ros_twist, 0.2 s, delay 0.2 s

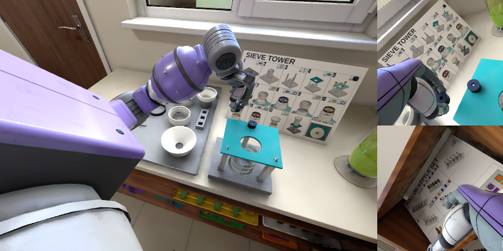R 264 -315 94, 98 21 0, 21 -98 0, 96, tips 15 -12 123, 21 106 124, 4 106 125, -13 107 122. L 518 251 190, 0 0 -100, -100 3 0, 19, tips 15 -30 124, 23 -64 125, 6 -63 125, -10 -43 56. Base. Head 50 46. Camera 149 61 500, 45 53 -72, 76 -65 0

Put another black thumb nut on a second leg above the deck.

right_twist: {linear: {x: 0.000, y: 0.000, z: 0.000}, angular: {x: 0.00, y: 0.00, z: 0.00}}
right_gripper: {position: 0.096}
right_thumb: {thumb_x: 0.000, thumb_y: 0.000, thumb_z: 0.000}
right_index: {index_x: 0.000, index_y: 0.000, index_z: 0.000}
right_middle: {middle_x: 0.000, middle_y: 0.000, middle_z: 0.000}
right_ring: {ring_x: 0.000, ring_y: 0.000, ring_z: 0.000}
left_twist: {linear: {x: -0.058, y: -0.214, z: 0.006}, angular: {x: 0.01, y: -0.01, z: 0.55}}
left_gripper: {position: 0.004}
left_thumb: {thumb_x: 0.000, thumb_y: 0.000, thumb_z: 0.000}
left_index: {index_x: 0.000, index_y: 0.000, index_z: 0.000}
left_middle: {middle_x: 0.000, middle_y: 0.000, middle_z: 0.000}
left_ring: {ring_x: 0.000, ring_y: 0.000, ring_z: 0.000}
cmd_vel: {linear: {x: 0.000, y: 0.000}, angular: {z: 0.00}}
head: {pan: 0.00, tilt: 0.00}
